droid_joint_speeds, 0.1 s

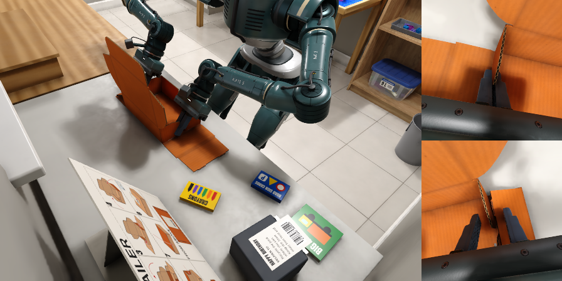R joints 77 40 -91 120 43 -83 86, 479 -122 52, 56 -2 -83, -4 -100 -1, 39. L joints 75 38 -95 119 34 -79 87, 483 109 25, 62 -1 -78, -3 -100 0, 2. Torso joints 264. Base. Camera 861 638 653, -49 -49 -72, -74 67 5

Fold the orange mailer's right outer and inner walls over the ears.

[0.04, -0.01, 0.08, 0.03, 0.38, -0.14, -0.08, 0.60, 0.00, 0.00, 0.00, 0.00, 0.00, 0.00, 0.00, 1.00, 0.000, 0.000, 0.000, 0.00]
